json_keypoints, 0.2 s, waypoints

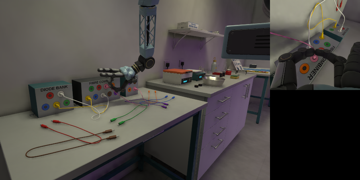R 806 51 105, 47 65 -59, 8 64 77, 0, tips 0 -13 158, 30 122 159, 0 9 160, -30 125 157. Camera 68 702 330, 62 -74 -24, -76 -65 2
{"arm": {"points": [749.4, -27.1, 176.4, 805.5, 44.9, 97.7, 807.0, 57.6, 113.0], "thumb": [0.0, -13.1, 157.9], "index": [30.3, 122.4, 159.1], "middle": [0.0, 8.9, 160.0], "ring": [-30.3, 124.7, 156.8]}}

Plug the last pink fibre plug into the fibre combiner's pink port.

{"arm": {"points": [750.0, -27.3, 176.1, 805.7, 44.7, 97.2, 807.2, 58.0, 113.2], "thumb": [0.0, -9.6, 157.8], "index": [30.3, 125.3, 156.4], "middle": [0.0, 3.5, 160.2], "ring": [-30.3, 124.8, 156.7]}}
